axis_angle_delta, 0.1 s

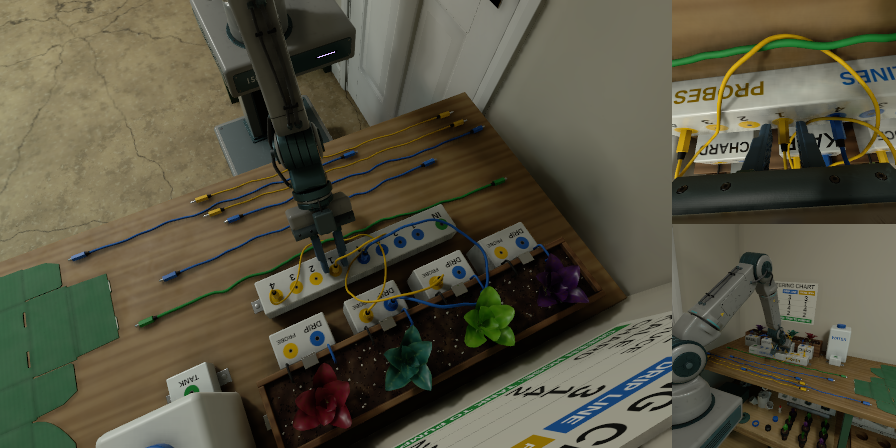R 692 -93 64, 71 -5 -70, 7 100 0, 26. Camera 891 -186 714, -37 18 -91, 43 90 0

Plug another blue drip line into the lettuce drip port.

position: -1.6 0.1 1.9
